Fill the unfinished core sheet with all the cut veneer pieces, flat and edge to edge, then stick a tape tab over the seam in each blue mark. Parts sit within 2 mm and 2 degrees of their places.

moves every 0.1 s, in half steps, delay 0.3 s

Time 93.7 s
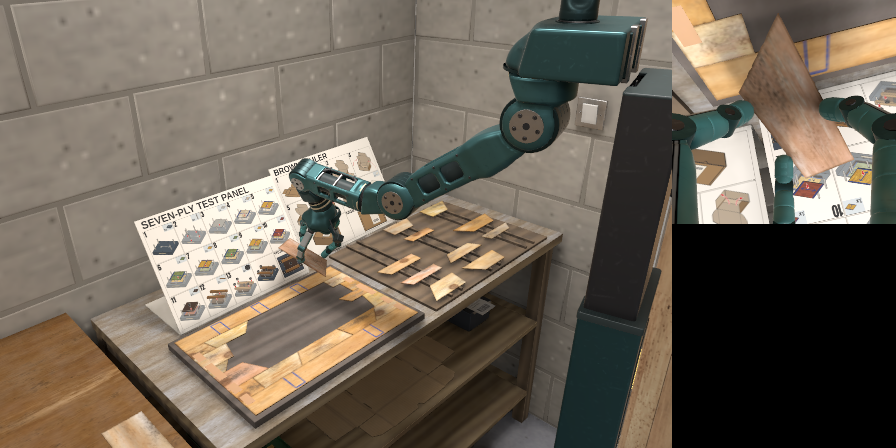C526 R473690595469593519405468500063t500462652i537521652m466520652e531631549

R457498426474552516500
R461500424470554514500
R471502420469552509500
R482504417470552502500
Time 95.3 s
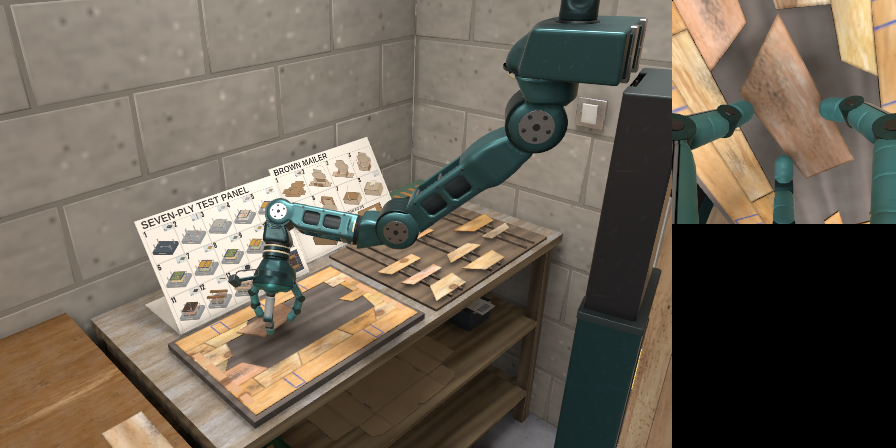C526 R457698522495600499519502598063t500462652i537521652m466519652e528639526

R508518493498504495500
hold
R500498500499500502500
hold
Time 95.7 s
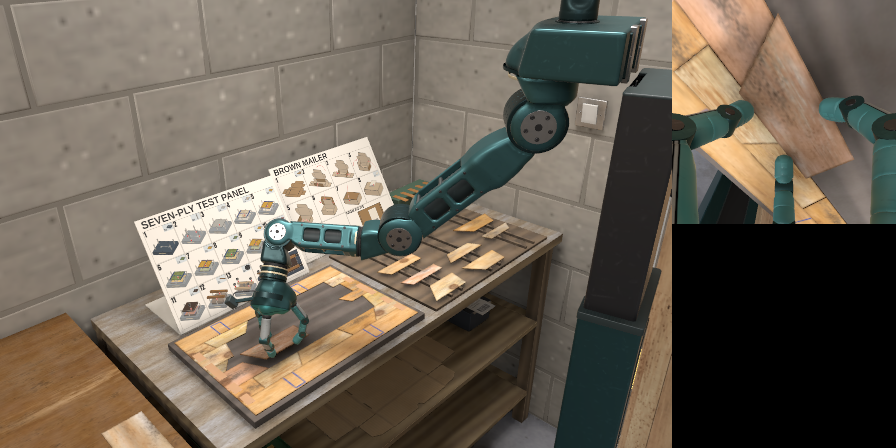C526 R460705515504600496532502595063t500462652i537521652m466519652e528639523

hold
R499506502
R499512502
R499514502
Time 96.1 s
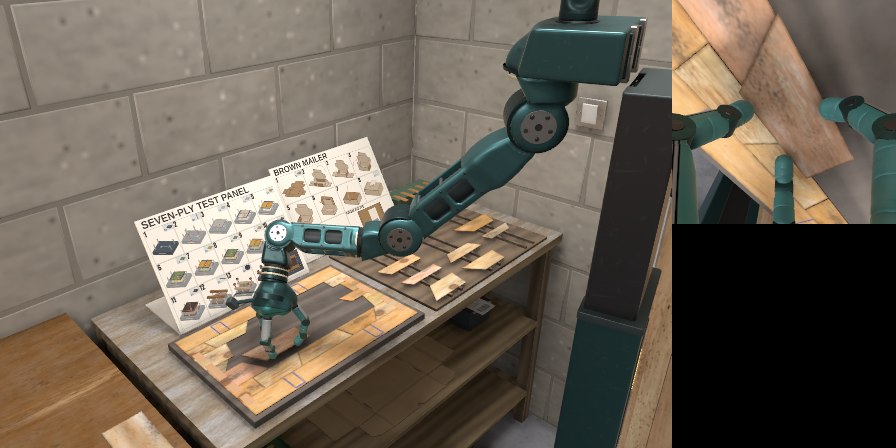C526 R460705515504600496532503595063t500462652i537521652m466519652e528640523

R499516502
R500514500
R500510500500502500500
hold
